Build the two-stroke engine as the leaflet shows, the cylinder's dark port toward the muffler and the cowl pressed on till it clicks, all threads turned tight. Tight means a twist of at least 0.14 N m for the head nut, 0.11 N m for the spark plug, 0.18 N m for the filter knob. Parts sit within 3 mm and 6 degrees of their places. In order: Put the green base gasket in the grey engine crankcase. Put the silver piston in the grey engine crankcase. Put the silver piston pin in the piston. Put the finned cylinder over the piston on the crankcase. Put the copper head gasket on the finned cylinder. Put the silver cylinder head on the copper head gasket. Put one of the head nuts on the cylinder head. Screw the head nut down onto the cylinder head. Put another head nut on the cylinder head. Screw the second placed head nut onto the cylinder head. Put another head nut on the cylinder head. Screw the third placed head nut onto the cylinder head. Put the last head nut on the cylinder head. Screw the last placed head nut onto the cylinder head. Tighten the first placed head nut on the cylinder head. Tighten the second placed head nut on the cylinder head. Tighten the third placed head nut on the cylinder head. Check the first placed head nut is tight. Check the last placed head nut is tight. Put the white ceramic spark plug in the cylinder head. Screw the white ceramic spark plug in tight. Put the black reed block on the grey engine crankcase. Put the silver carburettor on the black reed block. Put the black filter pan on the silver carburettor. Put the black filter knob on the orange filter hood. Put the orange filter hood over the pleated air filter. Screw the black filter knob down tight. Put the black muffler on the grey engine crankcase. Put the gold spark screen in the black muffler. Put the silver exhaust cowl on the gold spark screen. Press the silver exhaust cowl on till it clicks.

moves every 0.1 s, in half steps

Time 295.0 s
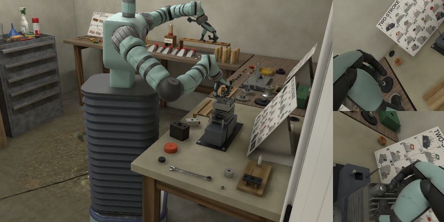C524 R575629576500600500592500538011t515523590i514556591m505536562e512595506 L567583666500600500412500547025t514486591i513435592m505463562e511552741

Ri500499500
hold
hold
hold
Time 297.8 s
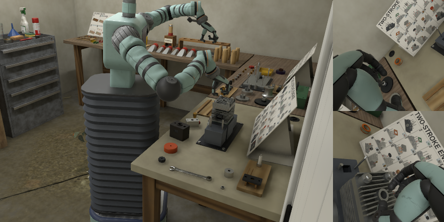C524 R571623568500600500599500514013t515522591i514557592m505536562e509592502 L567583667500600499412500547025t514486591i513435592m505463562e510551742

R490502422500534500500
R490508422498536499500
R490518422498536499500
R492526422500536500500
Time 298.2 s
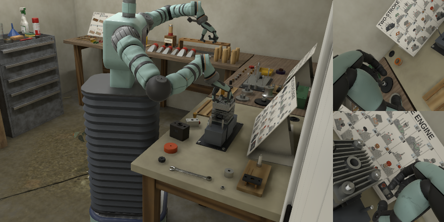C524 R570626550500600500599500487013t515522591i514557592m505536562e499589495 L567583667500600499412500547025t514486591i513435592m505463562e510551741

R492530422500536500500
R490534422498534501500
R490536422498534501500
R490534422500536500500
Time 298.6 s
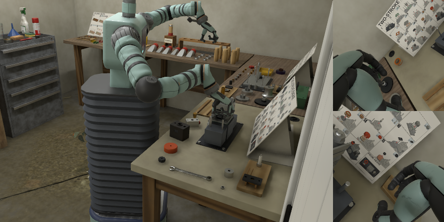C524 R568634533500600500592500461013t515522591i514557592m505536562e491589491 L567582667500600499412500547025t514486591i513435592m505463562e510551742

R490534424500536500500
R490536422498536499500
R492534422498536499500
R492534424498534499500
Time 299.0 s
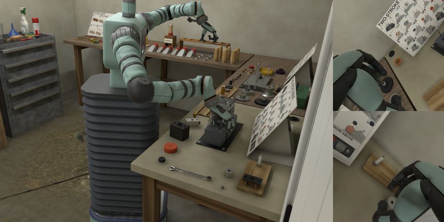C524 R566642515500600501578501437013t515522591i514557592m505536562e485589489 L567582667500600500412500547025t514486591i513435592m505463562e510551741

R490536424498534499500
R490534424500536500500
R492534422500536500500
R492534422498536499500
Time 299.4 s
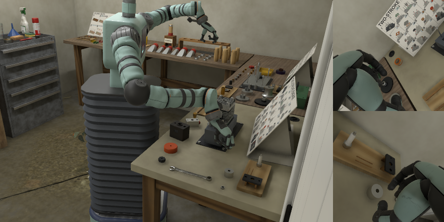C524 R565651498500600501558501418013t515522591i514557592m505536562e483591489 L567582667500600500412500547025t514486591i513435592m505463562e510551741

R492534424498536499500
R492534424498534499500
R492536424498534499500
R491534426498534499500
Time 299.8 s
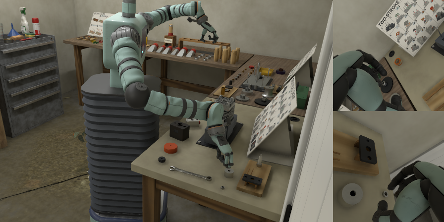C524 R563659480500600501533501406013t515522591i514557592m505536562e483595491 L567582666500600500412500547025t514486591i513435592m505463562e510551741

R491530433500532500500
R493528441500528500500
R497530463498518499500 L498498501
R498530485
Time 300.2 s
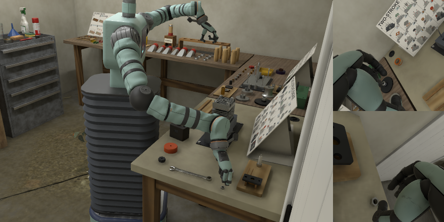C524 R562667467500600501514501401013t515522591i514557592m505536562e487598494 L567583666500600500412500547025t514486591i513435592m505463562e510551741

R499518498498502499500
hold
hold
hold
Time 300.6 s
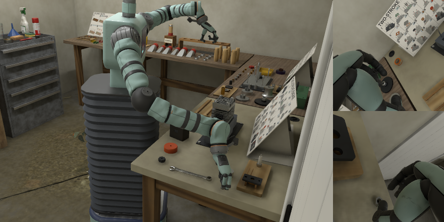C524 R562670467500600500513500401013t515522591i514557592m505536562e488600495 L567583666500600500412500547025t514486591i513435592m505463562e510551742

hold
hold
R500496500
hold
R500496500
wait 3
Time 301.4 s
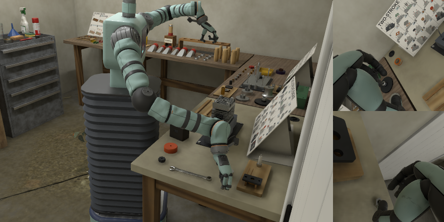C524 R562670467500600500513500401013t515522591i514557592m505536562e488600495 L567583666500600500412500547025t514486591i513435592m505463562e510551742

R496508505
R493518508501500498500
R494518506
R497514503
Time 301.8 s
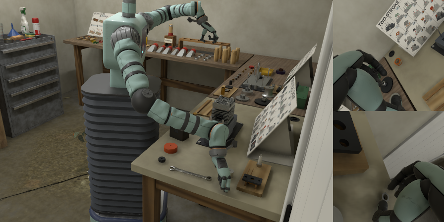C524 R561674468500600501513500401013t515522591i514557592m505536562e488602496 L567583666500600500412500547025t514486591i513435592m505463562e510551742

R499508502
hold
hold
R498498501500498500500t500503500i500498501
Rt500505500i500495501
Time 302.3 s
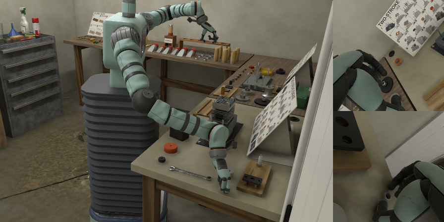C524 R561674468501600500513500401012t515522591i514557591m505536562e488602497 L567583667500600500412500547025t514486591i513435592m505463562e510551741

hold
Ri501495500
R498498499500502500500i501495500
Rt500501500i501495500
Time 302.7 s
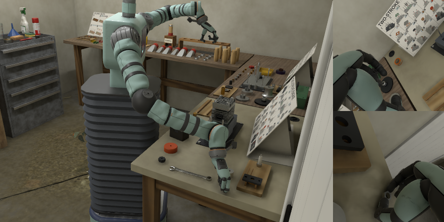C524 R561674468500600500513500401005t515527591i515551592m505536562e488602497 L567583667500600500412500547025t514486591i513435592m505463562e510551741

Rt500502500i500495500
Rt500500499i500499499
Rt500503498i500497498m500500498
R498498501500498500500t501506496i501495496m500500497
